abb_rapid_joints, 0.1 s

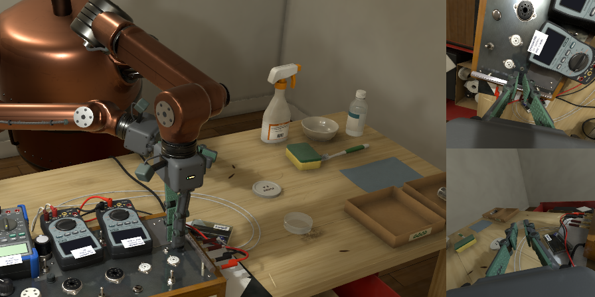R joints 99 0 -64 76 -126 20 23, 434 515 938, 7 98 -17, 100 -7 0, 18. L joints 134 31 128 70 51 79 -105, 702 533 909, 0 0 -100, -70 -71 0, 13. Torso joints 185. Camera 1719 836 1659, -86 -19 -47, -25 97 7
T_ROB_R: MoveAbsJ [98.9,-0.2,-64.1,76.5,-125.5,20.1,23.1], vmax, fine, tool0;
T_ROB_R: g_MoveTo 18.0;
T_ROB_L: MoveAbsJ [133.7,30.8,128.3,70.5,50.7,78.8,-105.3], vmax, fine, tool0;
T_ROB_L: g_MoveTo 12.9;
Set_torso [185.3];

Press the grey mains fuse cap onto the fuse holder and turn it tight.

T_ROB_R: MoveAbsJ [98.9,-0.2,-64.2,76.3,-125.3,20.0,23.0], vmax, fine, tool0;
T_ROB_L: MoveAbsJ [133.4,30.9,128.5,70.3,50.8,78.8,-105.3], vmax, fine, tool0;
T_ROB_L: g_MoveTo 0.0;
